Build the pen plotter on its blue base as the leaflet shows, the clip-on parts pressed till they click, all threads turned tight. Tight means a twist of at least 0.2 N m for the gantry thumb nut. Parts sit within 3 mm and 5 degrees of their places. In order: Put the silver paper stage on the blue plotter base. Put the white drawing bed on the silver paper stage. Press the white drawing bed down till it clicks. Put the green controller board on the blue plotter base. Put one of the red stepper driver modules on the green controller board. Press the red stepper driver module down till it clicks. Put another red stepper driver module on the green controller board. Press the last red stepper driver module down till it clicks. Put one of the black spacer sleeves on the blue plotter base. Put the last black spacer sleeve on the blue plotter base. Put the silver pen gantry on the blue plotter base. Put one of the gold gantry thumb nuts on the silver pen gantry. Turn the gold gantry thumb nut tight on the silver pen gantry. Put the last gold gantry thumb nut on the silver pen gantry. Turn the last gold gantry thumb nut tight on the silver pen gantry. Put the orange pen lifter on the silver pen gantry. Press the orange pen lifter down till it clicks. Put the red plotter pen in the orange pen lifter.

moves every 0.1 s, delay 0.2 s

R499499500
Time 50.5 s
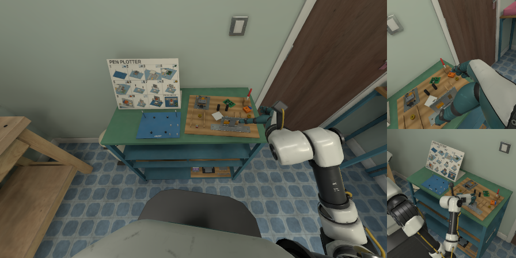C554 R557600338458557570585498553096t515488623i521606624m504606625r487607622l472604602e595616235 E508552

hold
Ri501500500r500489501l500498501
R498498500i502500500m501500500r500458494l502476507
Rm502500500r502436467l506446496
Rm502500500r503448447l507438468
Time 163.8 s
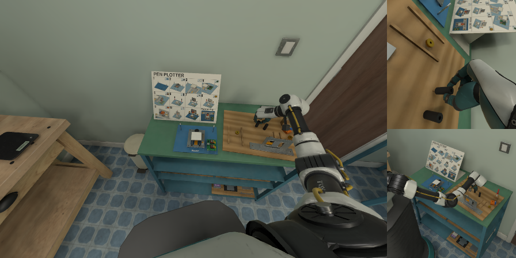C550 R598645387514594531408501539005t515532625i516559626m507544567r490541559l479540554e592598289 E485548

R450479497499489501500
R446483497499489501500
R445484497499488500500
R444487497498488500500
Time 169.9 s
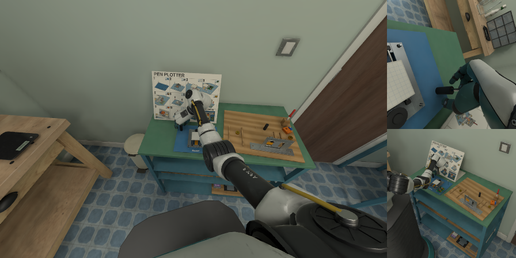C550 R482653384484594530411499455021t515523625i515572625m506544570r490540562l479540555e521604306 E485548

Rr500500502l500500502
Ri500499500m500500503
Rl500500502
Ri500499500m500500503r500501501
R499496499
R499490499m500501502
R499485499
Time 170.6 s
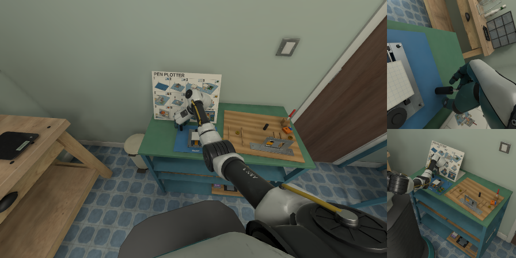C550 R482652384484594530411499455019t515523625i515571625m506543574r490539565l479539559e521604306 E485548

R500483498m500500499
R500487498m500500499
hold
hold
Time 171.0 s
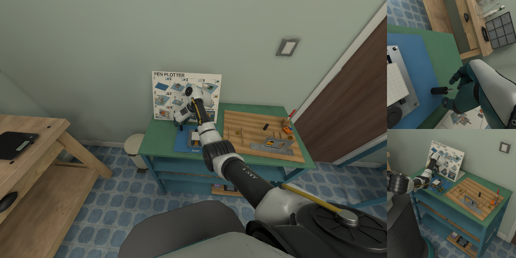C550 R482647384484594530411499455019t515523625i515571626m506544575r490540566l479539560e521604306 E485548

hold
hold
R499488499
R502477499
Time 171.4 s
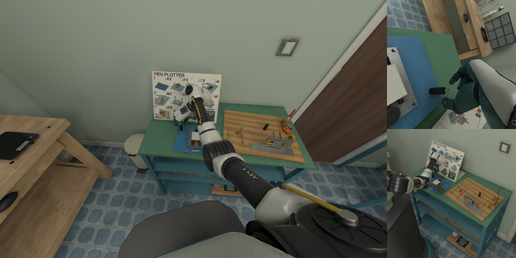C550 R482646384484594530411499455019t515523625i515571625m506543575r490540566l479539560e521604306 E485548

R517474499500504500500
R535478499500508500500
R547487499500511500500
R554494500500512500500
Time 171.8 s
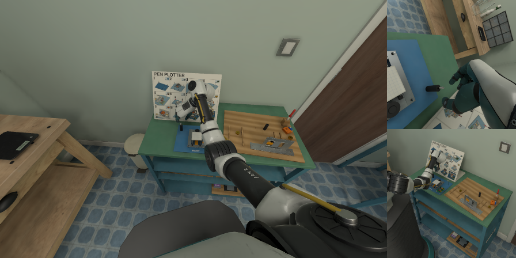C550 R487638384485594531409499459019t515523625i515571625m506544575r490540566l479539560e523605306 E485548

R555499500500513500500
R556499501500513500500
R554498500500513500500
R555498500501513500500
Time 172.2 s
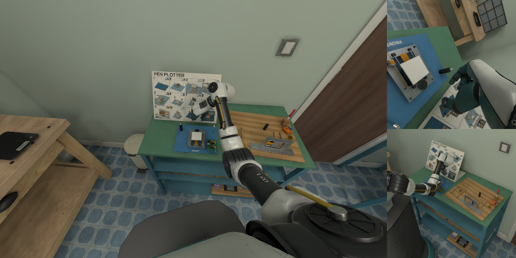C550 R509636384491594533403499476019t515523625i515571625m506544575r490540566l479539560e539611302 E485548

R555499500502513500500
R555499500501513500500
R556498500501513500500
R555498500501513500500
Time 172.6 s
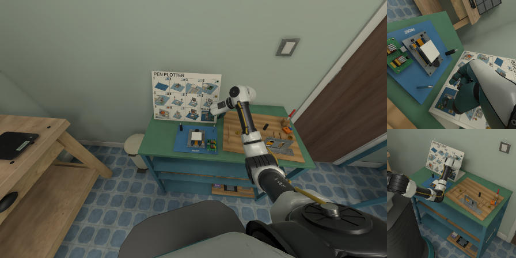C550 R533636385497593535400499495019t515523625i515571625m506544575r490540566l479539560e559613297 E485548

R555499500500513500500
R554498500500513500500
R555498501499513500500
R555498501499513500500
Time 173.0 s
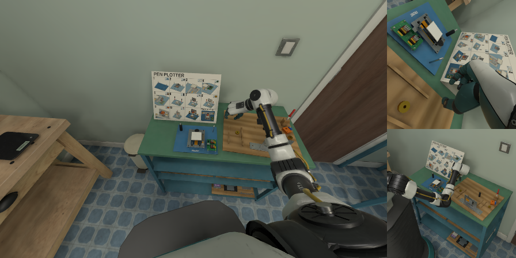C550 R557636385504593535401499514019t515523625i515571625m506544575r490540566l479539560e578609291 E485548

R555498500500513500500
R554499500500513500500
R555498500500513500500
R555498500500513499500
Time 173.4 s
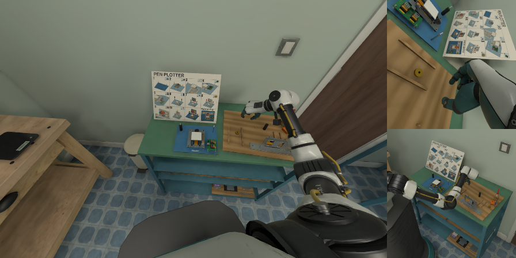C550 R581636385510594533406499533019t515523625i515571625m506544575r490540566l479539560e592601286 E485548

R553499500500513499500
R547501500500511499500
R534504500501508499500
R518507499501505499500
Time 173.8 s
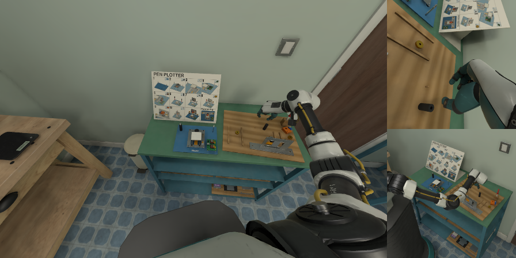C550 R605637386516594530414499550019t515523625i515571625m506544575r490540566l479539560e599594284 E485548

R506504499
R501501499
R499498499500500500500
hold
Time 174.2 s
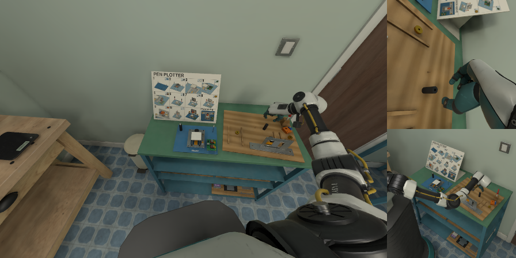C550 R612639386519594530417499555019t515523625i515571625m506544575r490540566l479539560e600592285 E485548

R498499498
R498506496
R497515495499499500500
R497520496
R498521497
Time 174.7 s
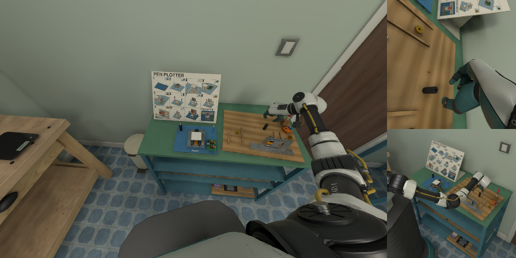C550 R612641386519594530417499555019t515523625i515571625m506544575r490540566l479539560e600593284 E485548

R499517498500500499500
R499512498
R499504498
hold
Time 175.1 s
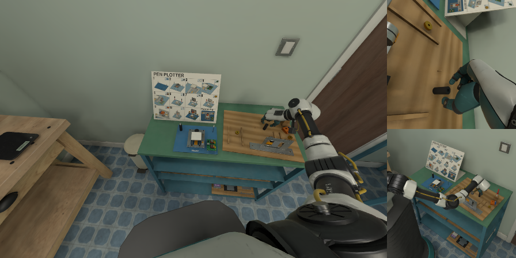C550 R612650385518594529416500555019t515523625i515571625m506544575r490540566l479539560e597596285 E485548

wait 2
R499498499
Rt500506500i500495500
hold
Ri500494500
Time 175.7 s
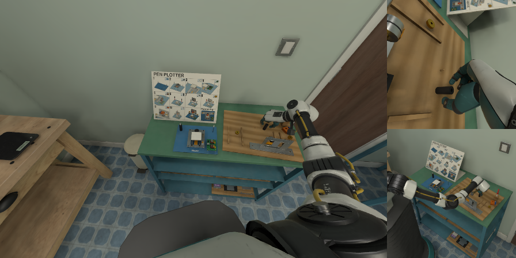C550 R612651385519594529416500555019t515523625i515571625m506544575r490540566l479539560e596597286 E485548

Rt500505500i500494500
Rt500504500i500494500
Rt500504500i501494500
Rt500505500i501494500
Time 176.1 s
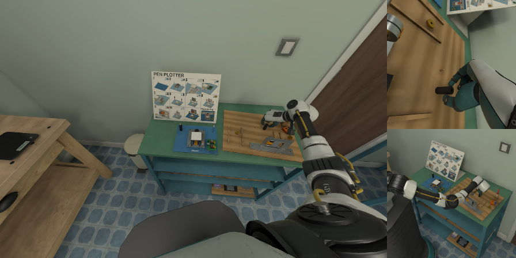C550 R612651385519594529416500555010t515529625i515564626m506543575r490540566l479539560e596597286 E485548

Rt500503499i501497499
Rt500507498i500493498m500500498r500500498l500501498
Ri501493497m500500497r500500497l501500497
Rt501509498i501492498
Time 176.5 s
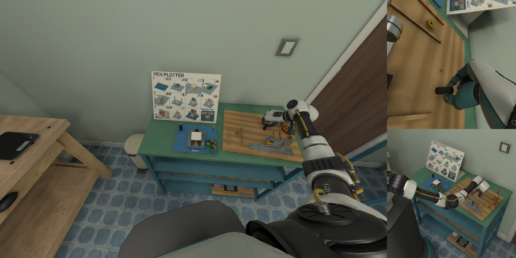C550 R612651385519594529416500555005t515532625i516560626m506543575r490540566l479539560e596597286 E485548

Rt501508498m500500497r500500497l501500497
Rm500500497r500500497
hold
Rm500500497r500501498l500501498
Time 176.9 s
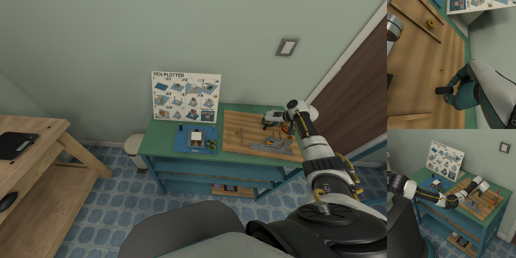C550 R612651385519594529416500555004t515533625i516560626m506544572r490540563l479539557e596597286 E485548

hold
Rm500500497r499501498
hold
R499497498
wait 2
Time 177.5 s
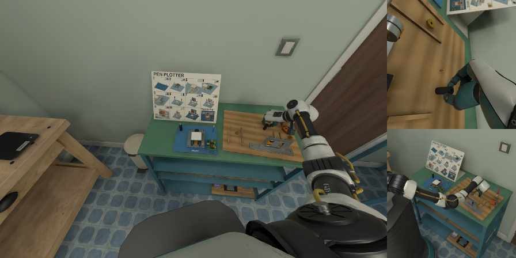C550 R612651385519594529416500555004t515533625i516560626m507544566r490541559l479540554e596597286 E485548

hold
R498487499
R496476499
R484469497500496500500
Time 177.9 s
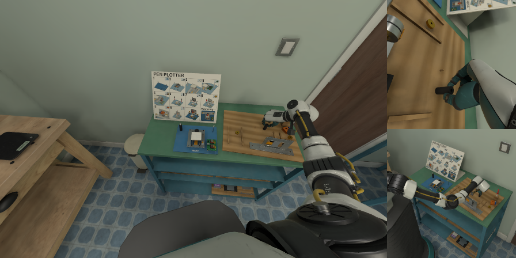C550 R612651384519594529416500555004t515533625i516560626m507544566r490541559l479540554e596597285 E485548

R469470495499492501500
R456477495499489501500
R448486495499488501500
R443491495499487501500
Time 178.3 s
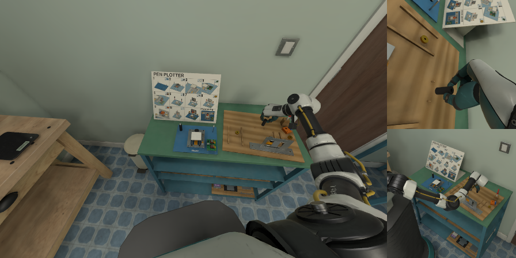C550 R603639384516594530412500548004t515533625i516560626m507544566r490541559l479540554e600594283 E485548

R444491495499486500500
R444491495499486500500
R445492495499486501500
R444491495500486501500
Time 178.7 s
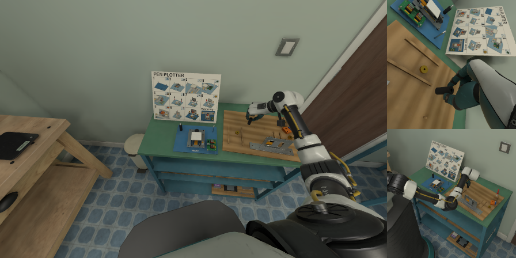C550 R579636382510595531405500530004t515533625i516560626m507544566r490541559l479540554e595599284 E485548

R444491495500486501500
R444491495501486500500
R444491495501486500500
R446492495501487500500
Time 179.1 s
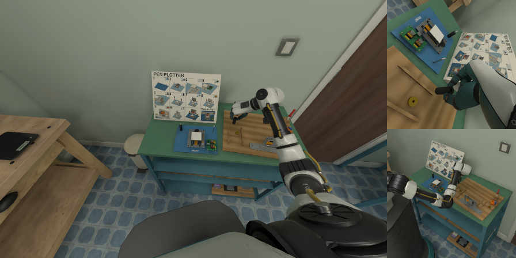C550 R556633381502595532401499510004t515533625i516560626m507544566r490541559l479540554e584607289 E485548

R451494495501488501500
R464499496500491501500
R479503497500495500500
R491503498
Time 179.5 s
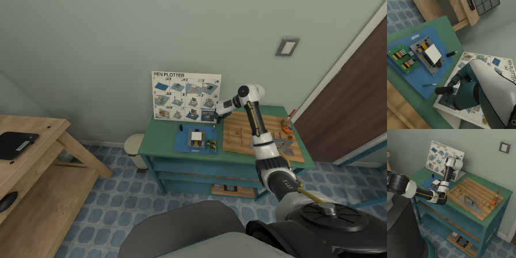C550 R534631379496594533400499491004t515533625i516560626m507544566r490541559l479540554e567612295 E485548

hold
hold
hold
R500499499500499500500
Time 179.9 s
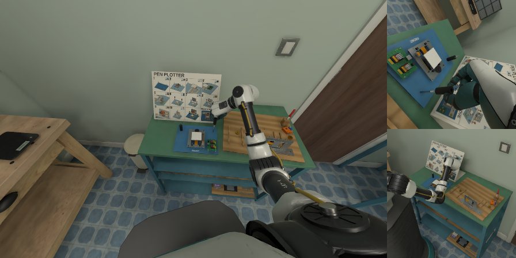C550 R531633379495594533401499489004t515533625i516560626m507544566r490541559l479540554e562614295 E485548

R501501500
R501504500501499501500
R500507499
R500509498500500500500
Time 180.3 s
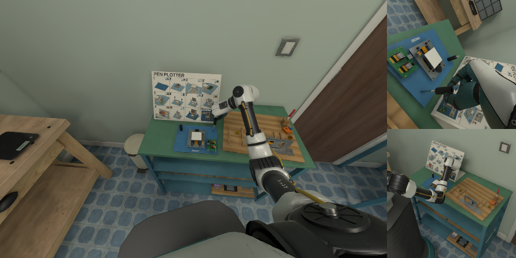C550 R531633380495594533401499488004t515533625i516560626m507544566r490541559l479540554e562614296 E485548

R499508499
R499504499
Rt502507498m500500499r500501499l500501499
hold
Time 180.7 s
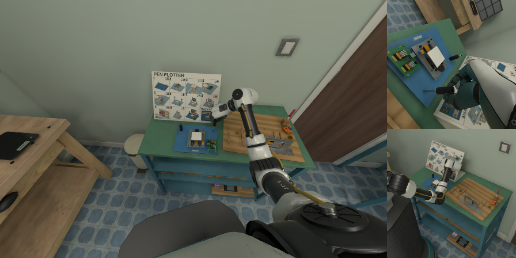C550 R531637380494594533401498487004t515533625i516560626m507544566r490541559l479540554e562615295 E485548

hold
R499505499
R499513499
R499519499
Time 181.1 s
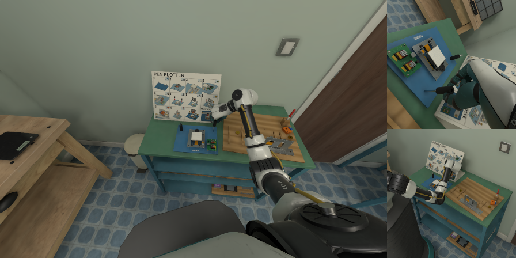C550 R531638379494594533401498487004t516533625i516560626m507544565r490542558l478541553e562615294 E485548

R499520498
R499518498
R500515498
R500512499
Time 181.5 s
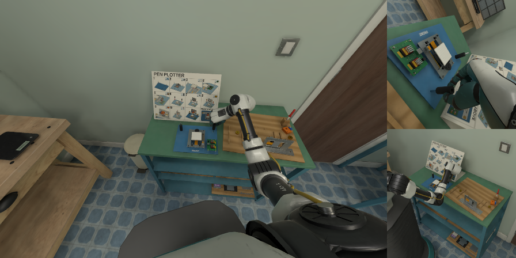C550 R531646379494594533401498487004t516533624i516560626m507544565r490542558l478541553e561616293 E485548

R500510499
R499505498
hold
hold
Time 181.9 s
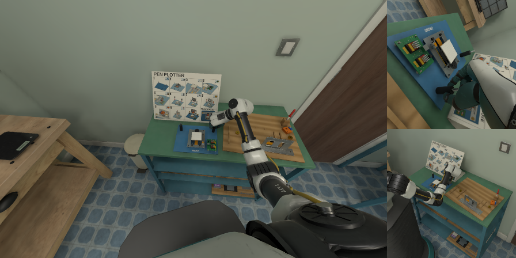C550 R531652380494594533401498487004t516533624i516560626m507544565r490542558l478541553e560617292 E485548

R500498499
Rt501505499i501493498
Rt500502500i500498500
Rt500499500i500501500
Rt500497500i500503500
Rt500495499i499505499
Rt500489500i500511499m500500502r500500502l500498502
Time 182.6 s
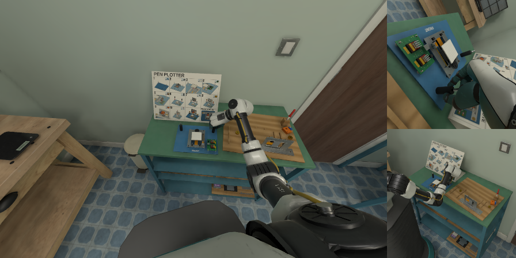C550 R531652379494594533401498487006t516532625i515561627m507544565r490542558l478541553e560618292 E485548

Rt499493500i499508499m500500504r500500504l500498503
Rr500499503l500499502
Rm500500506r500500502l500500502
Ri500499500m500500505r500500502
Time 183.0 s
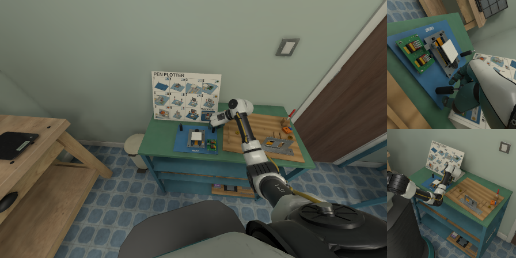C550 R531652379494594533401498487019t516524624i515570625m507544567r490541560l478540554e560618292 E485548

Rm500499503r500500502l501500502
Rm500500502r500500502
Rr500500502l501500502
Rr500500502
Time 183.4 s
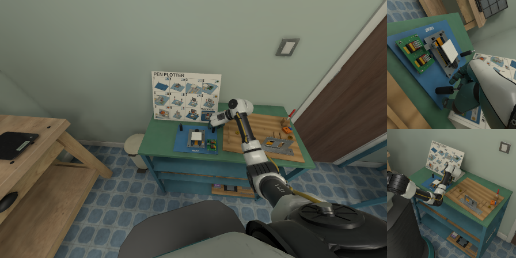C550 R531652380494594533401498487019t515523625i515571625m507543573r490541564l479540557e560618292 E485548

R499497499l500500502
R499492499m499500501r500499501
R499486499r500499501
R500484499
R500485499
R499490499
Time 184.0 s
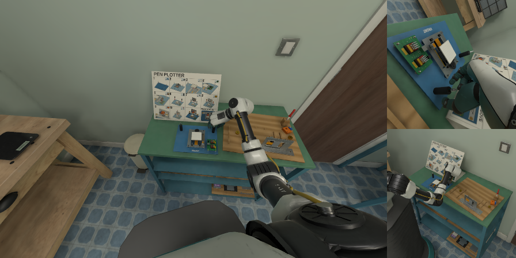C550 R531650380494594533401498488019t515523625i515571625m506543574r490541566l478540559e560617292 E485548

hold
hold
hold
Rt500499500i500502501
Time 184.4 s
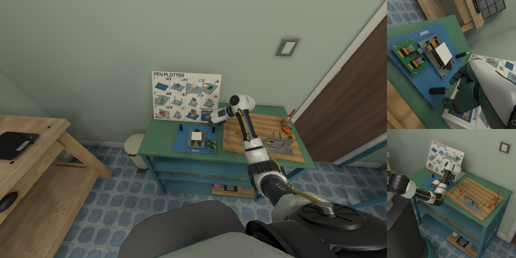C550 R531646380494594533401498487019t515523625i515571625m506543574r490540566l478540559e561617293 E485548

Rt500492501i501510502m500501511
Rt500479502i503522502m499513534
Rt500470500i506528499m499544548
Rt500473497i506523497m499558538
Ri506514497m501545518
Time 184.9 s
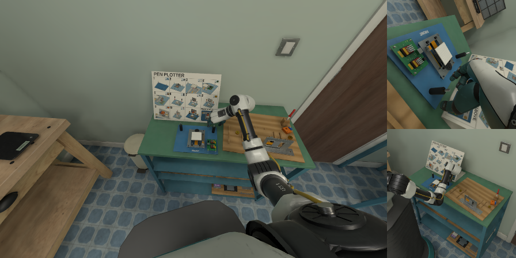C550 R531646380494594533401498487042t515510627i517587628m505547597r490540566l478540559e561617293 E485548

Rt500492498m502526502
Rm502511499
hold
hold
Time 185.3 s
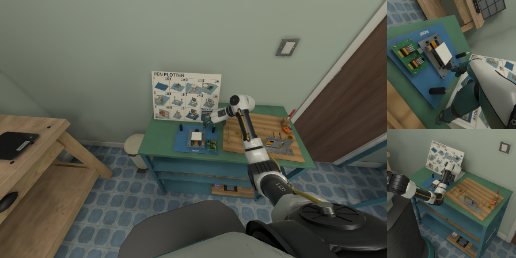C550 R531646380494594533401498487096t515488623i524606624m506602626r490540566l478540559e561617293 E485548

R501493492501497498500t500512501i500488501m500487500
R502487484501494496500
R503480474501489494500t500515501i500488500m500487500
R503476467500485493500t500512500i500490499m500488500
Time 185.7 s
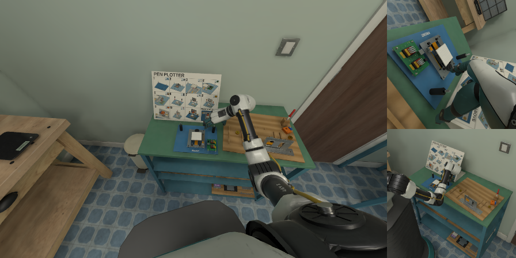C550 R531644378495594534401500485091t515494624i524598626m507600625r490540566l478540559e561617292 E485548

R504473464500483493500t500513500i500488500m500488500
R504473463499483494500t500513500i500487500m500488500
R505474465497483499500t500512500i500487500m500488500
R505477469496484504500t500510500i500489500m500489500
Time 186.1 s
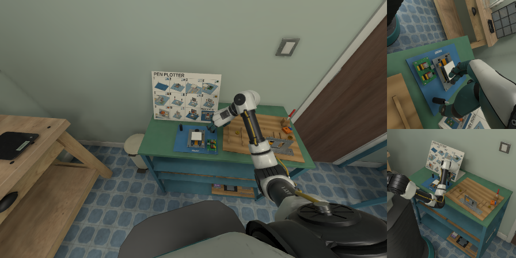C550 R533635364497594534407510464060t515510624i524584625m507584625r490540566l478540559e566617289 E485548

R506481475497486508500t500507500i500495500m500495500
R505485480497488510500t500502500i500497500m500497500
R503488484497491509500t500498500i500499500
R501491489498495506500t500503500i500497500m500497500r500500499l500500499
